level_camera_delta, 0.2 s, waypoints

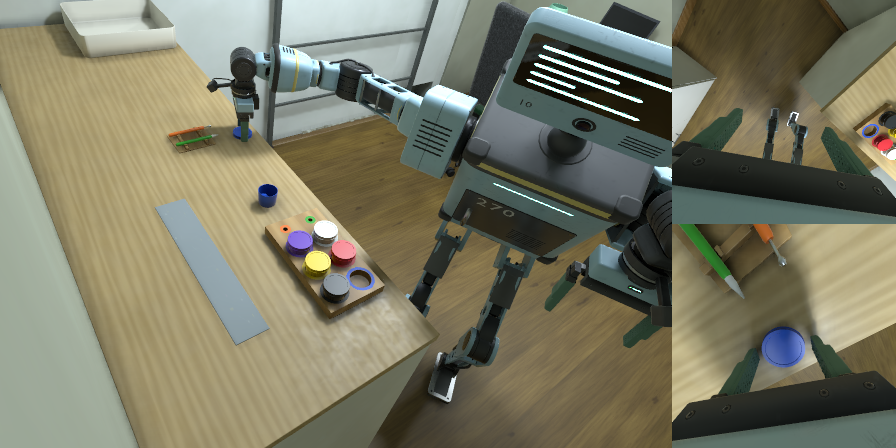R -160 776 1145, 1 100 -1, -26 1 96, 72. L 477 510 373, 0 100 0, -90 0 44, 110. Base. Camera 791, 11 70 71, 99 -16 0

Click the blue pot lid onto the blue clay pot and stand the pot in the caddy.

R500502500500500500500 L500500500 B500500500
